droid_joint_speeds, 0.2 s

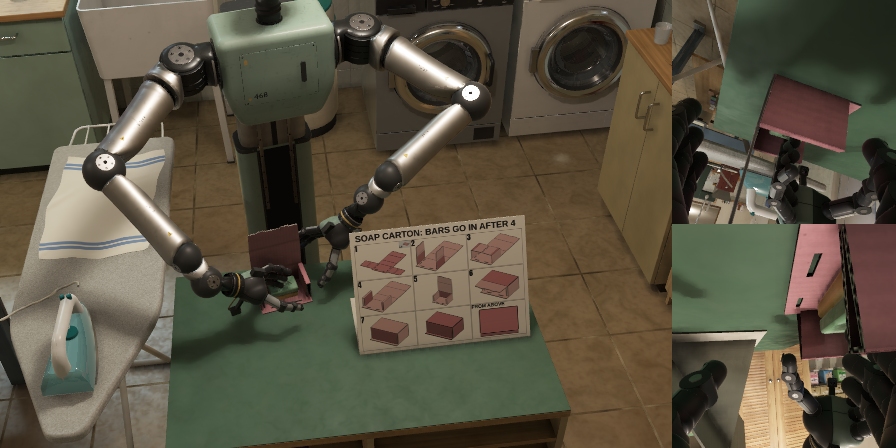R joints 72 47 -107 86 -25 39 -49, 509 -97 64, -11 84 -53, -99 -12 1, 90, tips 0 -54 145, 23 53 146, 0 53 146, -23 53 147. L joints 77 40 -111 112 -26 0 -12, 426 -21 74, -1 -69 -72, 96 20 -20, 124, tips 0 71 145, 23 -69 147, 0 -70 147, -23 -69 147. Torso joints 795. Base. Camera 1970 -324 1561, -73 18 -66, 27 96 -4

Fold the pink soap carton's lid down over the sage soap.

[0.00, 0.00, 0.00, 0.01, 0.00, -0.01, 0.00, 0.29, 0.000, 0.000, 0.000, 0.000, 0.000, 0.000, 0.000, 0.000, 0.000, 0.000, 0.000, 0.000, -0.03, -0.34, -0.10, -0.41, 0.04, 0.12, -0.26, 0.05, 0.000, -0.001, -0.005, 0.000, 0.008, -0.003, 0.000, 0.008, -0.003, 0.000, 0.007, -0.003, 0.000, 0.000, 0.000, 0.00]
